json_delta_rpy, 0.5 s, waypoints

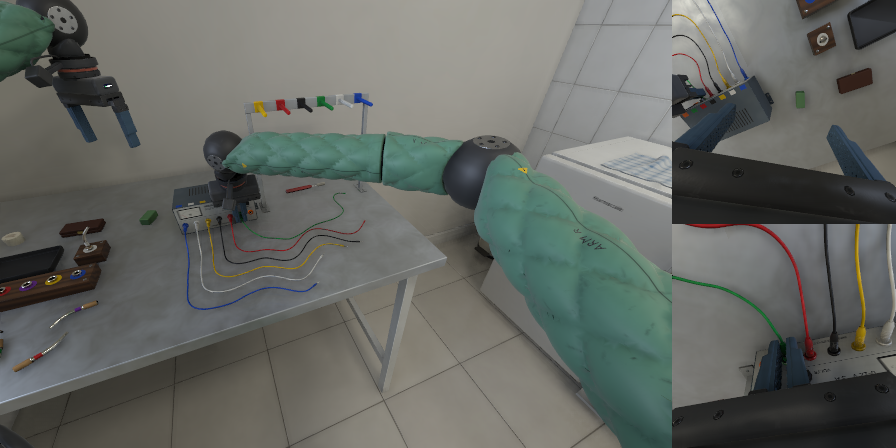R 674 440 39, 20 16 -97, -61 79 0, 8. L 593 661 260, 0 0 -100, 0 100 0, 110. Camera 143 30 465, 78 21 -59, 26 -97 0

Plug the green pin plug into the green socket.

{"right": {"position": {"x": -0.5, "y": -0.5, "z": -0.3}, "rotation": {"roll": 0.6, "pitch": -0.5, "yaw": 0.0}, "grip": 0.00}, "left": {"position": {"x": 0.6, "y": 0.5, "z": -0.7}}}
